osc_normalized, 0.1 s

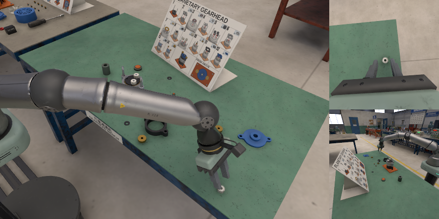R 402 -711 869, -1 -44 -90, -100 1 0, 36. Base. Camera 13 -798 1509, 55 44 -71, 64 -77 3

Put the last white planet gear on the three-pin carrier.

[-0.002, -0.002, -0.015, 0.000, 0.000, 0.000, 0.35, 0.000, 0.000, 0.000]
